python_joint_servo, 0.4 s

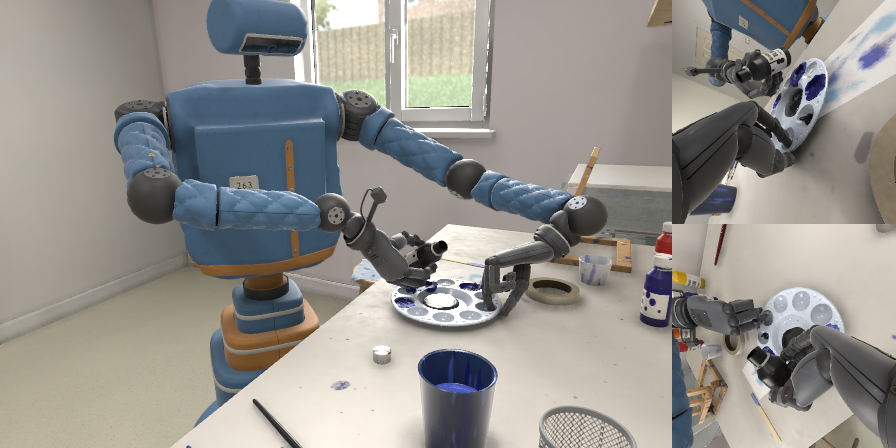R joints 82 0 -98 86 -111 31 -39, 435 258 87, -34 92 -18, 56 5 -83, 36, tips 16 18 124, 26 70 125, 6 71 125, -15 69 121. L joints 60 39 -35 49 101 -102 -128, 566 339 21, 20 -36 -91, 56 81 -19, 0, tips 16 -36 123, 24 -57 124, 6 -45 63, -13 -42 57. Torso joints 265. Camera 1199 -170 404, -92 30 -27, 32 95 -4
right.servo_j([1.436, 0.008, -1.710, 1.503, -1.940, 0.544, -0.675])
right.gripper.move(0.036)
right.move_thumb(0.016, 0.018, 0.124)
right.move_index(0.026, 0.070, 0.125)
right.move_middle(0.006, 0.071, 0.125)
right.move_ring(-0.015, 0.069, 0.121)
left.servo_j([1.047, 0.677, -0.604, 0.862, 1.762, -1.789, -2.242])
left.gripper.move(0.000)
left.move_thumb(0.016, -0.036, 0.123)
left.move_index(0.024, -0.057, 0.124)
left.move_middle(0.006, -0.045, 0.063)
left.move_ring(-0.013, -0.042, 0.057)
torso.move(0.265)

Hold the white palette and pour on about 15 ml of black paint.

right.servo_j([1.386, 0.120, -1.680, 1.609, -2.361, 0.505, -0.585])
right.gripper.move(0.021)
right.move_thumb(0.019, 0.047, 0.117)
right.move_index(0.025, 0.052, 0.121)
right.move_middle(0.006, 0.062, 0.122)
right.move_ring(-0.015, 0.066, 0.120)
left.servo_j([1.054, 0.696, -0.589, 0.915, 1.774, -1.804, -2.191])
left.gripper.move(0.009)
left.move_thumb(0.016, -0.027, 0.123)
left.move_index(0.025, -0.065, 0.124)
left.move_middle(0.006, -0.044, 0.066)
left.move_ring(-0.013, -0.042, 0.059)
